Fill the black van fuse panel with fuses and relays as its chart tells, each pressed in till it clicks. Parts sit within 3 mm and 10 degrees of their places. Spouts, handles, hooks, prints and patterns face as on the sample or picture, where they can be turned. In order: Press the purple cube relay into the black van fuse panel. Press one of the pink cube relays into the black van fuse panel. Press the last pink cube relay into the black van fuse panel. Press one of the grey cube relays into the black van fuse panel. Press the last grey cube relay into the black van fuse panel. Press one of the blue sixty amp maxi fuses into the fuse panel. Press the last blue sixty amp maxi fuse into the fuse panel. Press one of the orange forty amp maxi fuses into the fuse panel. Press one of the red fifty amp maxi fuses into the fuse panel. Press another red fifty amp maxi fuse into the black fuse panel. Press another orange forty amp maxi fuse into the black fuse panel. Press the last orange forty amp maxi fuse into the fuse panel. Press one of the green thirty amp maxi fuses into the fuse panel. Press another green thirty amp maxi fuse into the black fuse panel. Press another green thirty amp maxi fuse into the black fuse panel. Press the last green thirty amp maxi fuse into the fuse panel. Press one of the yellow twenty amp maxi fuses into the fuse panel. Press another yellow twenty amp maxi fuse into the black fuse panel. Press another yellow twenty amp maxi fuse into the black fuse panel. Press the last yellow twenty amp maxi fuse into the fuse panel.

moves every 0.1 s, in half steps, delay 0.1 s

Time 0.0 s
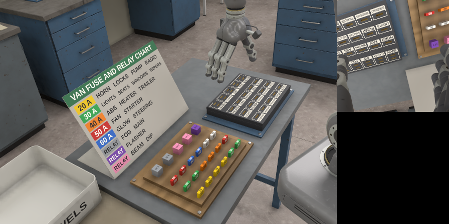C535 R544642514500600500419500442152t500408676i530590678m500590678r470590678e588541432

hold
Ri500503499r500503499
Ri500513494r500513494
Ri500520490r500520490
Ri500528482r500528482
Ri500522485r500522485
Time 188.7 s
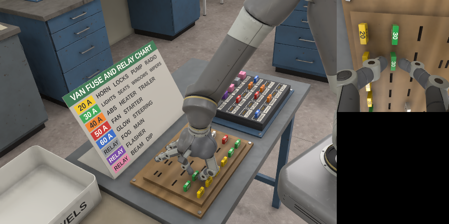C535 R503692437491599506418490557018t500478676i530625657m500519678r470624657e566543420

Rt500503500m500498500
Rt500505500m500495500
hold
Rt500505500m500495500
Rt500505500m500495500
Rt500505500m500495500
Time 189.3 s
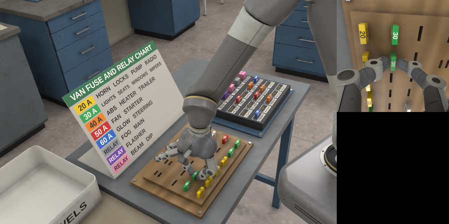C535 R503692437491599506418490557008t500483676i530625657m500515678r470624657e566543420

Rt500503499m500495498
Rt500516492i500495504m500474487r500496504
Rt500528484i500493506m500457472r500493506
Rt500534479i500493506m500451464r500493506
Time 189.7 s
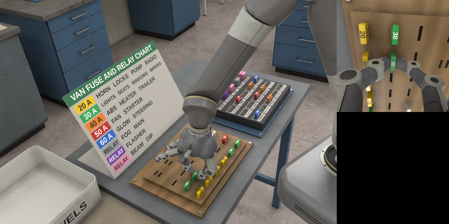C535 R503692437491599506418490557003t500486676i530623659m500512678r470623658e566543420

R500498500i500492506r500492506
R500488500t500533480i500492506m500451464r500492506
R500472500i500492506r500492506
R502448505i500492505r500492505
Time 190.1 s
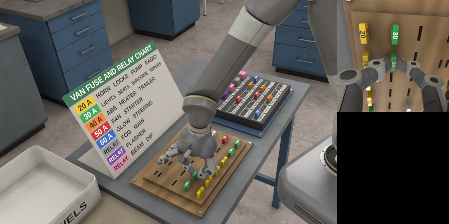C535 R503690437492599506418490557001t500487675i530613666m500512677r470614666e568542419

R506426513i500492505r500492505
R520430537i500492505r500493504
R535448566i500492505r500492504
R544472589i500492504
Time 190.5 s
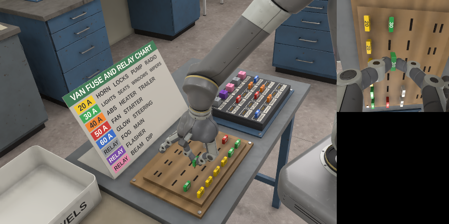C535 R507676443491599506418489557001t500487675i530604672m500512677r470605672e581538416

R549490594t500532481i500495502r500494503
R549500594i500497501r500494503
R550502597i500497501
R550502597
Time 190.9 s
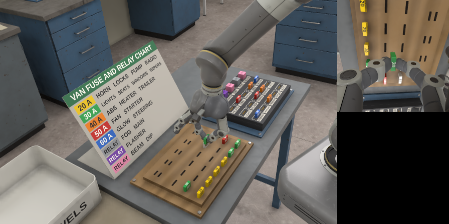C535 R517674463491599505418490557001t500487675i530598675m500512677r470597675e584538420

R551500595
R549500594
R549500594
R550500597
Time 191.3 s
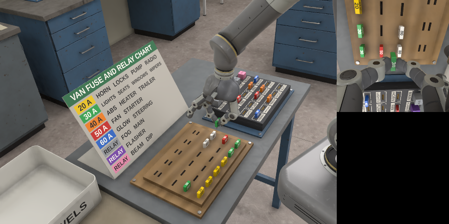C535 R529674485491599505418490557001t500487675i530596676m500512677r470595676e583540427

R552500596
R549500594
R549500594
R550500597
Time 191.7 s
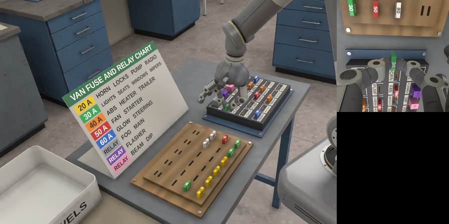C535 R540674506491599505418490557001t500487675i530596676m500512677r470595676e583543437

R551500595
R549500594
R549500594
R548502590
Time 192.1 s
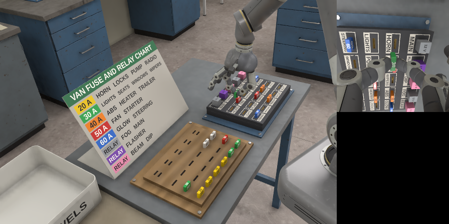C535 R551674527491599505418490557001t500487675i530596676m500512677r470595676e583548449

R546508585
R534522565e496530547
R518538538
R507540515
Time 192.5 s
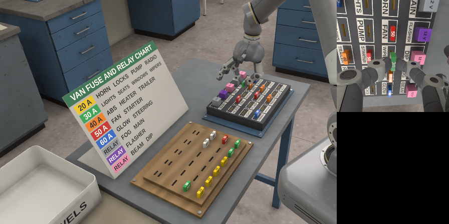C535 R560678543491600505418490557001t500487675i530596676m500512677r470595676e583555460

R503528503
R501516498
hold
R498500499
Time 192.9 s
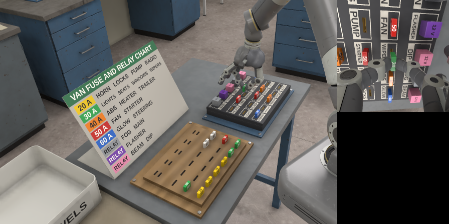C535 R561683544491599506418490557001t500487675i530596676m500512677r470595676e583556462

hold
hold
R500504500
R503510499
R503514499
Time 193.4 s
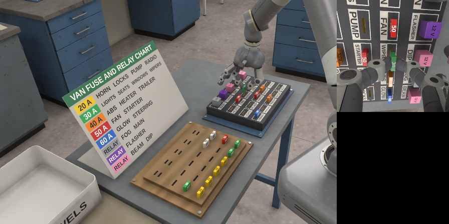C535 R561684544491599506418490557001t500487675i530596676m500512677r470595676e583556463

R500518500
R500522500
R501528498
R501534498
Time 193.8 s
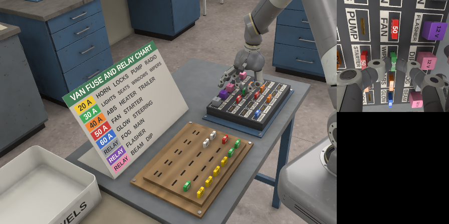C535 R561687545491599506418489557001t500488674i530596676m500512677r470595676e582558464

R501540498
R500534500
hold
R498522499i500499501m500451466
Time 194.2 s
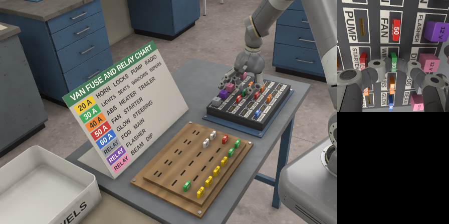C535 R561689544491599507418489557001t500488674i530596676m500513676r470595676e582558465

R498506499
R500500500
R500496500
R500494500
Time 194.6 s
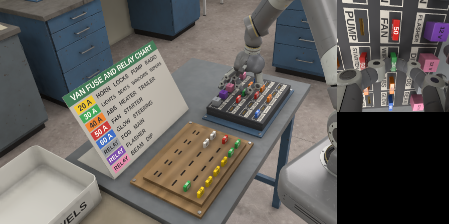C535 R561688544491599506418489557001t500488674i530595677m500512677r470595676e582558464

hold
hold
R500500500
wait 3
Rt500524488m500463479
Rt500507497m500488495
Rt500499500m500501500
Rt500498500m500502500
